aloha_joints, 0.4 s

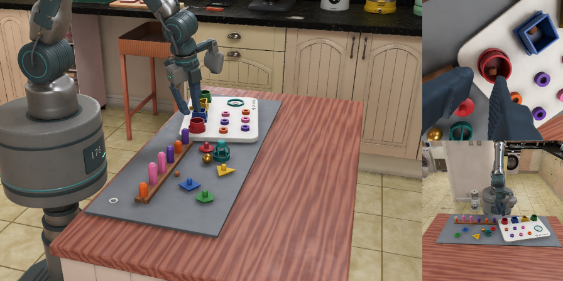R joints 4 17 121 15 37 28, 491 9 109, 10 15 -98, 68 71 18, 23. Torso joints 164. Base. Camera 858 -1307 669, -21 87 -44, 97 23 0
[0.065, 0.292, 2.119, 0.262, 0.651, 0.495, 0.26, 0.164, 0.000, 0.000, 0.000]

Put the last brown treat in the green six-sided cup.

[0.264, 0.349, 2.020, 0.292, 0.775, -0.026, 0.26, 0.164, 0.000, 0.000, 0.000]
